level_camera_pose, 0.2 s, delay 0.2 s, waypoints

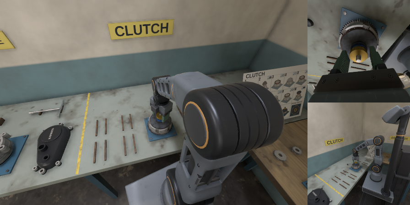R 33 503 405, 0 100 1, 68 0 -73, 55. Base. Head -23 46. Camera 611, 0 72 70, 100 0 0
R508626351500600501568500427055 B500500500 E500500

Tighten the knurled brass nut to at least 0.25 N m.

R509626352501600501600499497017 E501500
